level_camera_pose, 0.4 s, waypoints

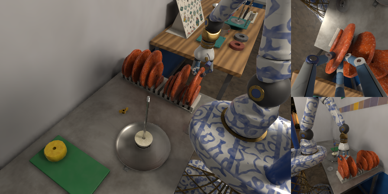R 297 554 731, 1 100 -1, -84 1 55, 10, tips 0 -20 146, 7 6 147, -8 6 144. Base. Camera 767, 5 71 70, 100 -7 0
R574638433501600499416501555010t500500500i500500500m500500500 B500500500

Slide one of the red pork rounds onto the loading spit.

R574638432501600500417501555043t500488500i519509500m485508502
